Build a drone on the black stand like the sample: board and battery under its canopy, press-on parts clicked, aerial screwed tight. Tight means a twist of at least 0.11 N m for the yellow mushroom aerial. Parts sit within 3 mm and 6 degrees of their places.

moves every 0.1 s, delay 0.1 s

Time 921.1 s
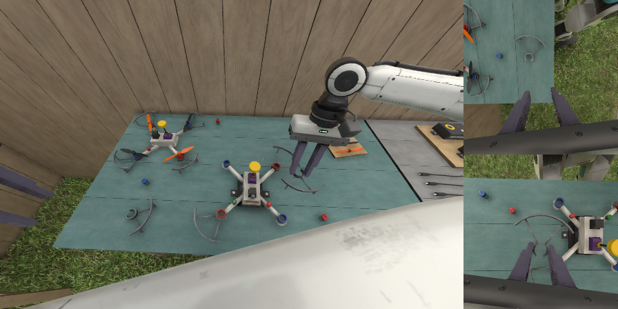C553 R550605307498597477401500511032e621538290 L400583277500600500509500400044e365534214

R477503451499458500500
R480504456498460500500
R483507464498468501500
R487510473499478501500
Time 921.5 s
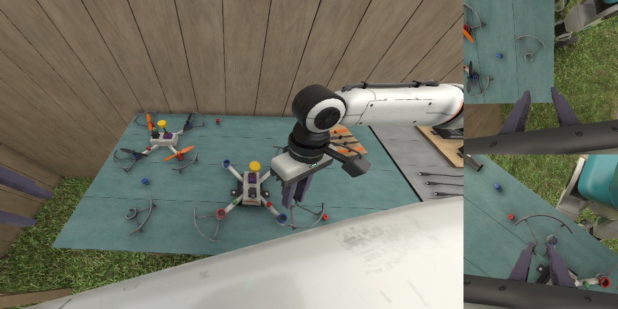C553 R541606286512597479413500451032e609541302 L400583277500600500509500400044e365535214

R492512484500487501500
R496511493500494500500
R498508497499497500500e496500503
R499506498e498500501 Le500497498
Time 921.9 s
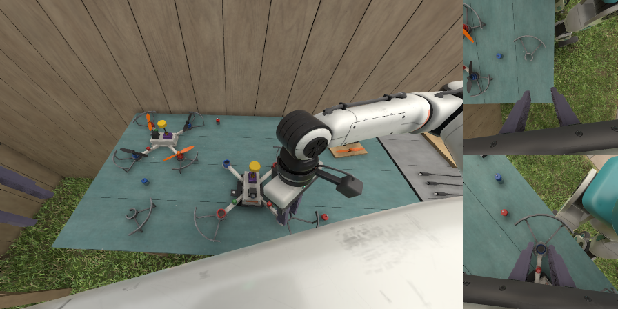C553 R538611280516597481423500436032e601545307 L400583277500600500509500400044e365535214

R499504499
R499502500501500500500
R500501500
R500500500500499500500
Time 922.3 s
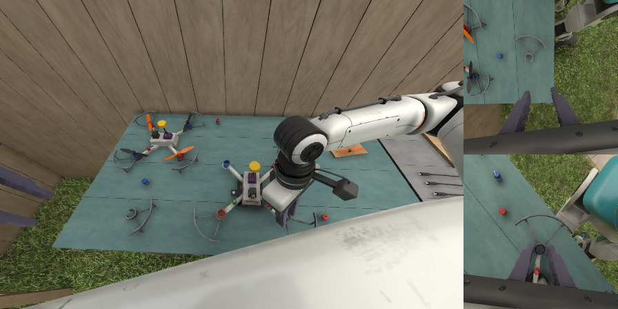C553 R537613280516597481424500435032e600545308 L400583277500600500509500400044e365534214

hold
hold
R500501500
R500503501500500499500
hold
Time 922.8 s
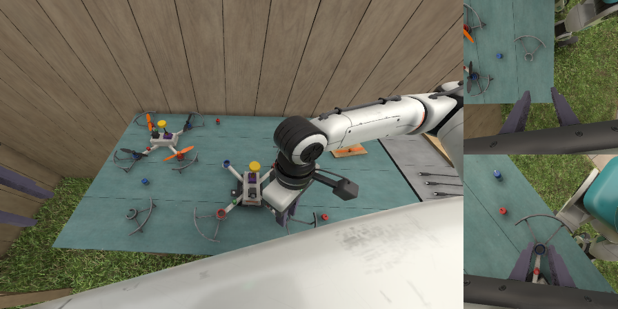C553 R537613280516597481424500434032e600545308 L400583277500600500509500400044e365534214

hold
hold
R500502500
R500504500
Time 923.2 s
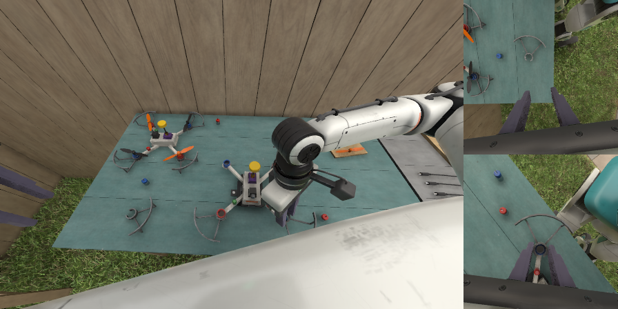C553 R537614280517597481425500434032e599546308 L400583277500600500509500400044e365534214

R500505500
R500505500
hold
R500501500
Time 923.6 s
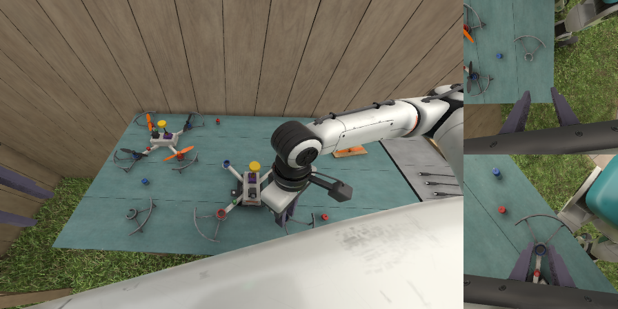C553 R537616280517597481424500434032e600547308 L400583277500600500509500400044e365534214

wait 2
R500503500
R500506500
R500507500
R500505500
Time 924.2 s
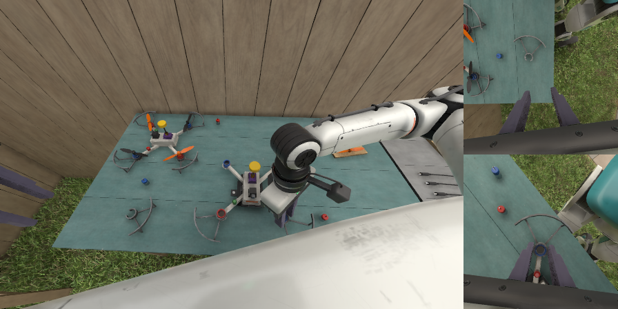C553 R537617280517597481424500434032e600547308 L400583277500600500509500400044e365534214

R500503500
R500501500500501500513
hold
R500500500500500500500
